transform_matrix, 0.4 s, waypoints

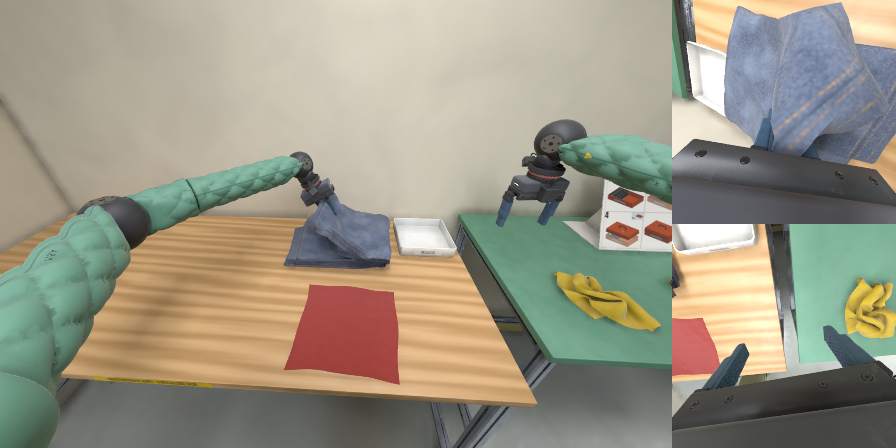R 748 -461 1082, -1 0 -100, 10 -100 0, 105. L 955 62 964, 1 -48 -88, -1 88 -48, 21. Base. Head 3 33. Camera 155 1 1449, 83 4 -55, 5 -100 0
right matrix: 0.995 0.099 -0.005 0.748 0.099 -0.995 -0.004 -0.461 -0.006 0.003 -1.000 1.082; gripper: 0.105
left matrix: -1.000 -0.007 0.005 0.955 -0.009 0.875 -0.483 0.062 -0.001 -0.483 -0.875 0.964; gripper: 0.021
base: 0.000 0.000 0.000
head: 0.052 0.574

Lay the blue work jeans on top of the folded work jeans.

right matrix: 0.995 0.099 -0.006 0.748 0.099 -0.995 -0.004 -0.461 -0.006 0.003 -1.000 1.082
left matrix: -0.999 -0.027 0.021 0.957 -0.033 0.894 -0.447 0.100 -0.006 -0.448 -0.894 0.926; gripper: 0.014
